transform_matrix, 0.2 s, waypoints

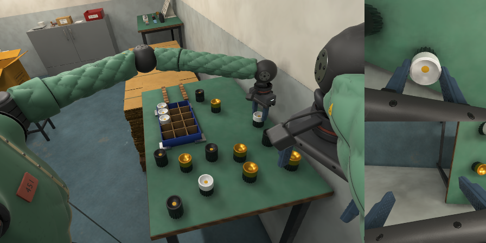R 654 -380 319, 0 0 -100, 0 100 0, 110. L 978 63 57, 0 0 -100, 1 100 0, 49. Base. Camera 396 -490 638, 29 74 -61, 89 -44 -12
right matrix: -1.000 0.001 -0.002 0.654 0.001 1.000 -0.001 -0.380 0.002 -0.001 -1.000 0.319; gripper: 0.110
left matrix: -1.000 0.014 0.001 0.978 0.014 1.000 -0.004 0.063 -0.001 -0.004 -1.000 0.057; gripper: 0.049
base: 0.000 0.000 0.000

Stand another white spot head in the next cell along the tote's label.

right matrix: -1.000 0.001 -0.002 0.654 0.001 1.000 0.000 -0.380 0.002 0.000 -1.000 0.318
left matrix: -1.000 0.014 0.001 0.978 0.014 1.000 -0.004 0.064 -0.001 -0.004 -1.000 0.072; gripper: 0.039
